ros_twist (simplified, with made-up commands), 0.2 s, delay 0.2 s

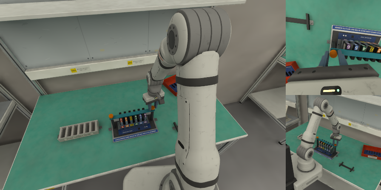R 488 62 147, -1 0 -100, -39 92 0, 29. Base. Camera 3 146 775, 68 -4 -73, -5 -100 0

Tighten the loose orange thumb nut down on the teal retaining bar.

twist: {linear: {x: 0.001, y: 0.000, z: 0.002}, angular: {x: 0.00, y: 0.04, z: 2.11}}
gripper: {position: 0.029}
cmd_vel: {linear: {x: 0.000, y: 0.000}, angular: {z: 0.00}}
